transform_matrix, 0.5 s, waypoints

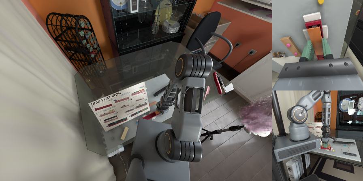R 325 32 49, 0 0 -100, -79 -61 0, 27. Base. Head 12 58. Camera 7 181 828, 52 11 -85, 21 -98 0
matrix: 0.609 -0.793 0.000 0.325 -0.793 -0.609 0.002 0.032 -0.002 -0.001 -1.000 0.049; gripper: 0.027
base: 0.000 0.000 0.000
head: 0.208 1.013

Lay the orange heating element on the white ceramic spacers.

matrix: 0.609 -0.793 0.000 0.324 -0.793 -0.609 0.002 0.032 -0.002 -0.001 -1.000 0.039; gripper: 0.022
